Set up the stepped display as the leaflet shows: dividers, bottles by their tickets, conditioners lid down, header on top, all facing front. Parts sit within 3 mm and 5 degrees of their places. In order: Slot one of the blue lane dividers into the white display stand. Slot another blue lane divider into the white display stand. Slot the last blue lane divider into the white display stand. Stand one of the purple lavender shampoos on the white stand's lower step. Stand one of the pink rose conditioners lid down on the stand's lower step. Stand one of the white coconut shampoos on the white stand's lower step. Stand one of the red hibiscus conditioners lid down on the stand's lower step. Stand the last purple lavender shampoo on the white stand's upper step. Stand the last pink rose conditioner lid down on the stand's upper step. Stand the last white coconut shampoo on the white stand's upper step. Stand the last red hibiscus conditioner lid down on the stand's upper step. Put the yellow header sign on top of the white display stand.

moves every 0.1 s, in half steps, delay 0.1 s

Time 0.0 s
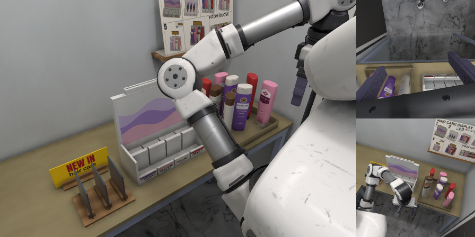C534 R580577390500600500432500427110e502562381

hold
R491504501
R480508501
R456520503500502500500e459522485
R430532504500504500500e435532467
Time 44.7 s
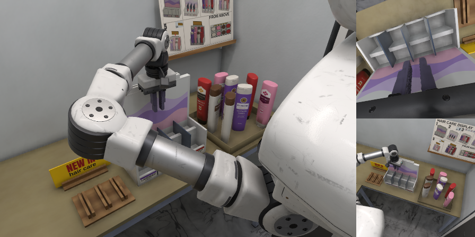C534 R489612431499600504412501452015e466563343

R603494562497520501500
R603496562499522502500
R602496564500522500540
R603494562501522498540
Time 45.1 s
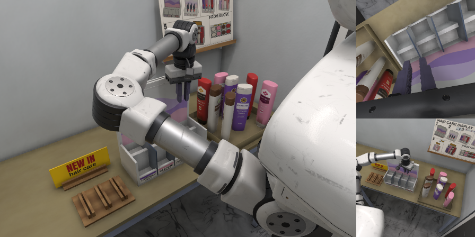C534 R507611442499600503407500463015e471562357

R603494562500522500540
R603494562500522500540
R604496564500520500540
R603496562500520500540
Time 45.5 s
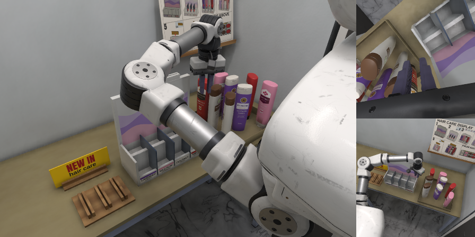C534 R528610455499600502403500478015e481562375

R603496562500522500540
R603494562501522498540
R603496562501522498540
R599498560500520500500
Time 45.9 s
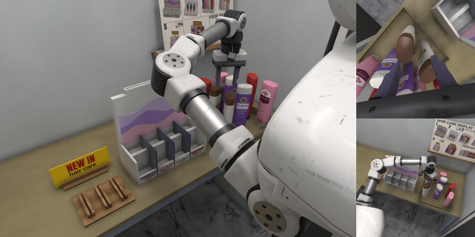C534 R548609468500600502400500492055e496563391

R594500556500520500500
R580504549500516500500
R565510539500514500500
R540514525
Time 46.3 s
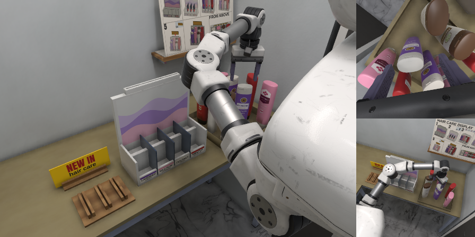C534 R568610479500600500400500506079e518566405

R520516514503504499500
R506510507503502499500
hold
hold
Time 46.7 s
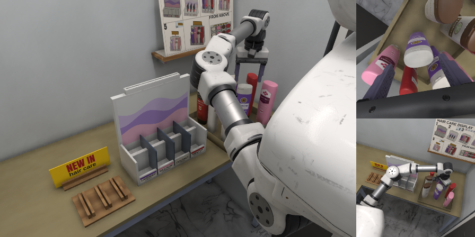C534 R570612481501600501400500508079e521568406

hold
R497506501
R494516504
R493530506498500499500
R494538504
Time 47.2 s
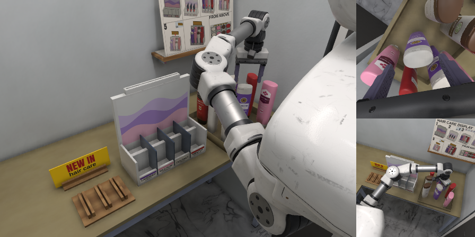C534 R570614482501600501400501508079e520569407

R497542503
R497538501
R499528502
R500518500e496502499
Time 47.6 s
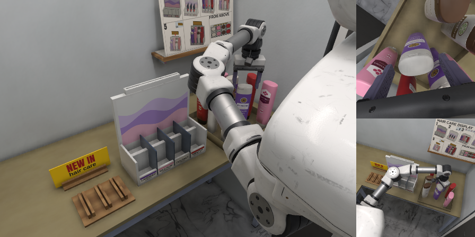C534 R569621482501600501400501508079e519573407

R500510500
hold
hold
R500500500500502500493
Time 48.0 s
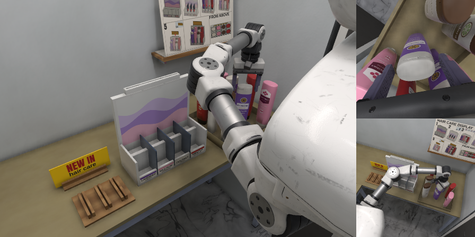C534 R569623482501600501400501508079e519572407

hold
R500500500500500500500
R500500500500500500504
R500500500500500500504
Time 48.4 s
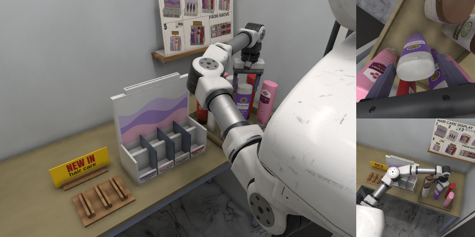C534 R569623482501600501400501509072e519572407

R500500500500500500504
hold
R500500500500500500504
R500500500500500500493
hold
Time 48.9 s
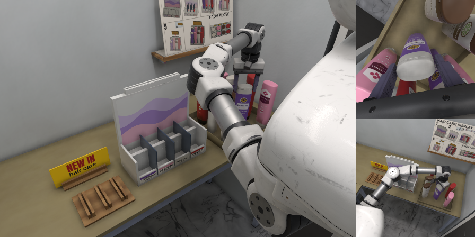C534 R569623482501600501400501509066e519572407

hold
R500500500500500500504
R500500500500500500504
hold
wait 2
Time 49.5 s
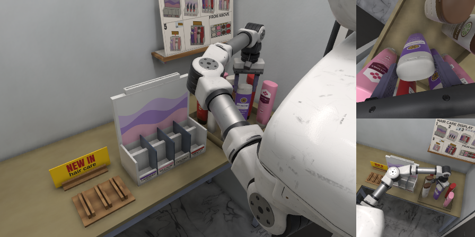C534 R569623482501600501400501509062e519572407

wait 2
R500498500
R500486500
R500470500
R501438498500498500500
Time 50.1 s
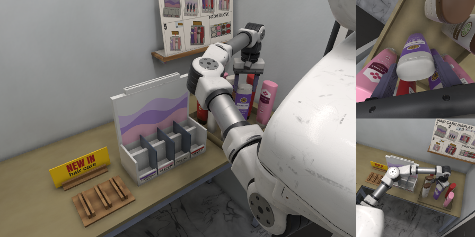C534 R569622482501600500400501509062e519571407

R501410498500496500500
R501388492502492501500
R504384484502486501500
R504394467502482501500
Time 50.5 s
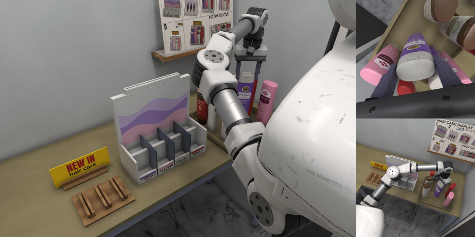C534 R569604481500600501400500505062e523562405

R507410447500482500500
R506436421500482500500
R509456401500482500500
R509480388498484499500
